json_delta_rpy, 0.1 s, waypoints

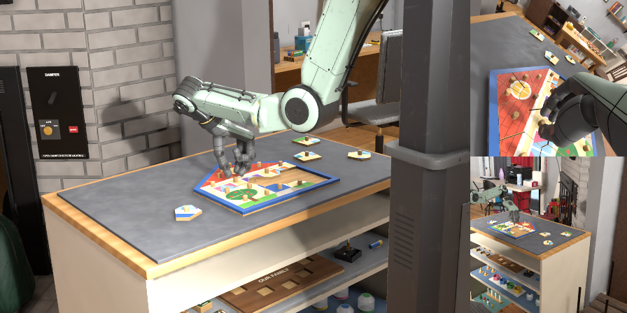R 571 45 57, 0 0 -100, 2 -100 0, 14, tips 19 40 149, 31 73 150, 8 74 150, -13 48 79. Base. Camera -801 851 615, 82 -48 -31, -52 -85 -5

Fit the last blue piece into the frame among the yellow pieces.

{"arm": {"position": {"x": -4.3, "y": 10.7, "z": 11.2}, "rotation": {"roll": 0.0, "pitch": 0.1, "yaw": 0.0}, "grip": 0.16, "thumb": {"thumb_x": 0.0, "thumb_y": -2.4, "thumb_z": 0.0}, "index": {"index_x": 0.0, "index_y": 2.2, "index_z": 0.0}, "middle": {"middle_x": 0.0, "middle_y": 0.9, "middle_z": 0.0}, "ring": {"ring_x": 0.0, "ring_y": 0.0, "ring_z": 0.1}}, "base": {"forward": -0.2, "left": 0.0, "turn_left": 0.0}}
